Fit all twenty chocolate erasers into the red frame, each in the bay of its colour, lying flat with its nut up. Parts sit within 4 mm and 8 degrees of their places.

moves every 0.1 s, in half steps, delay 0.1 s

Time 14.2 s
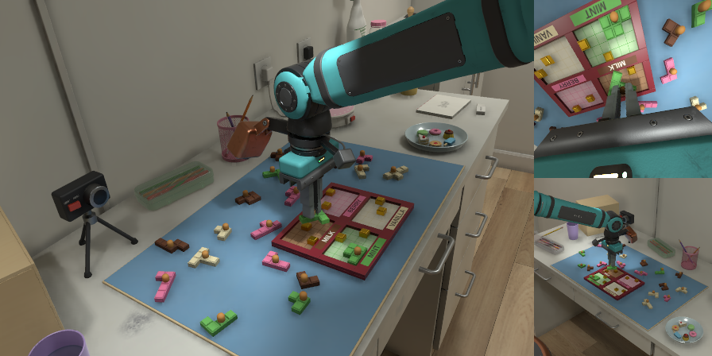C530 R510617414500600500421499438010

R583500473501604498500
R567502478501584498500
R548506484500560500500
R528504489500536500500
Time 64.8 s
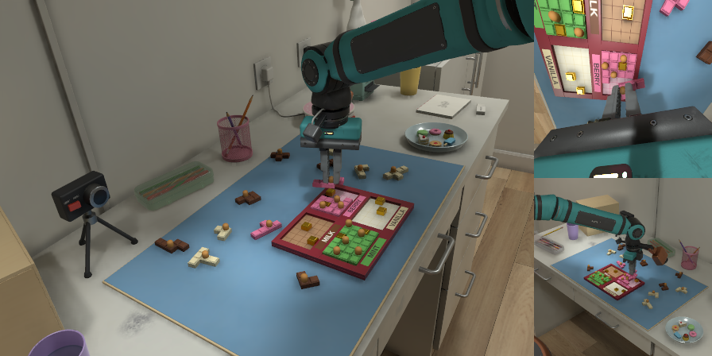C530 R519617443499600500406499534010

R520504488498542499500
R511502492501522498500
hold
hold
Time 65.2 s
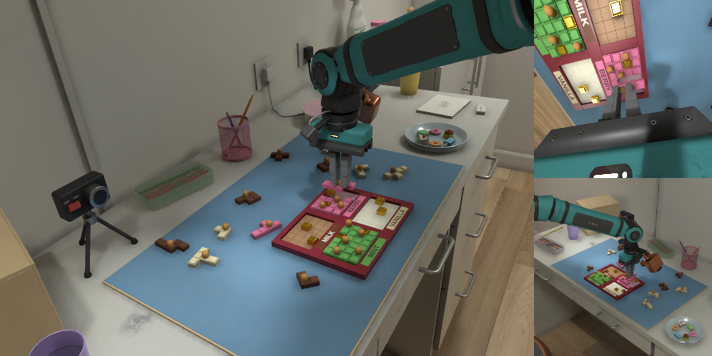C530 R522618441500600500418500557010

hold
R500512500
R498524499
R499530497
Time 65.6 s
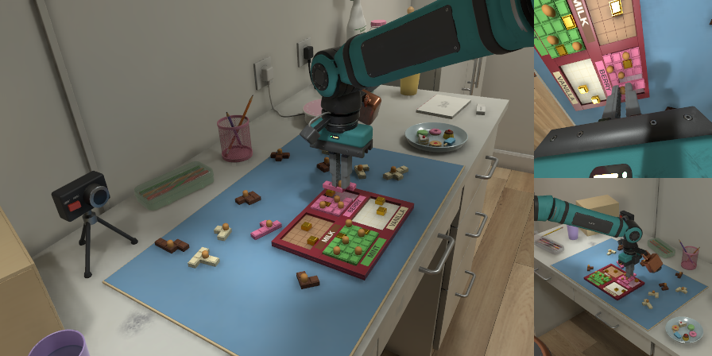C530 R522620441500600500417500557010

R499526497
R502520496
R501516498
hold
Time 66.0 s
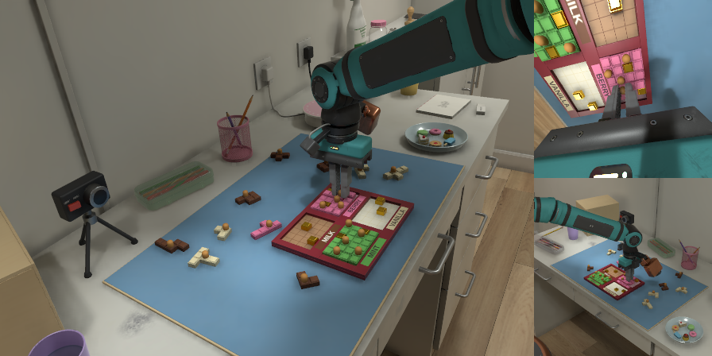C530 R522625441500600500417500556010

hold
hold
R501498498500500500510
hold
hold
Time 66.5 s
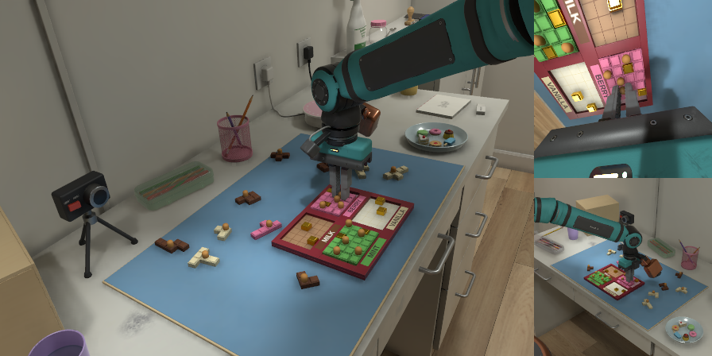C530 R522625441500600500417500556011

R499498497
R499490497
R499476497
R497464496
R490458493
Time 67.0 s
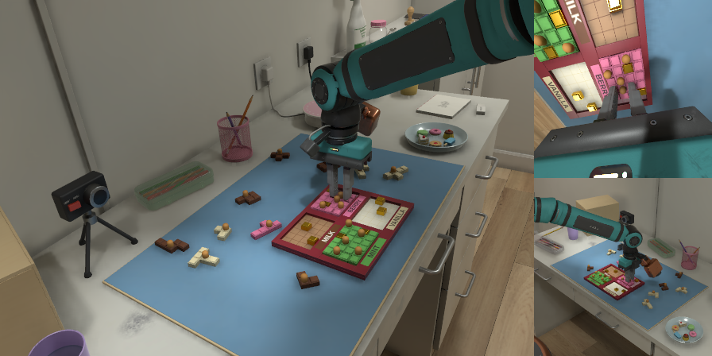C530 R522624441500600500417500556020

R467464481500496500500
R437474466500492500500
R405486452500486500500
R384494441500484500500
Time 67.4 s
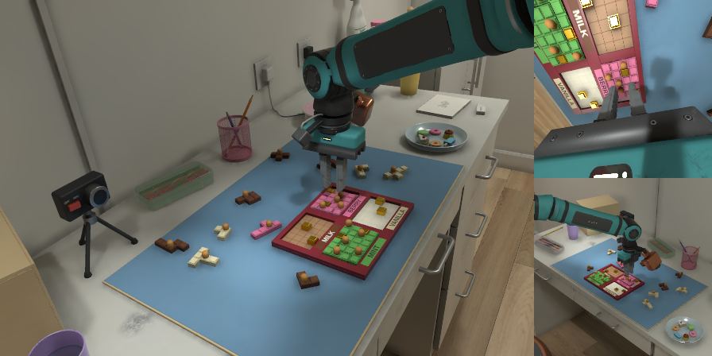C530 R515618437500600500416500554020

R377500438499484502500
R382504441499484502500
R404508451499486502500
R431510463
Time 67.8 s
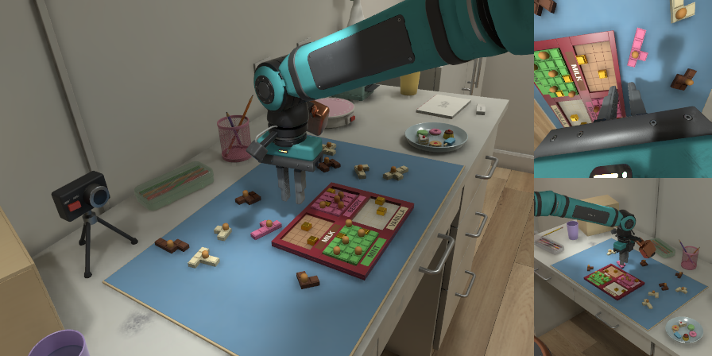C530 R493618427500600500411500545020

R460510478499496502500
R483504489
hold
hold
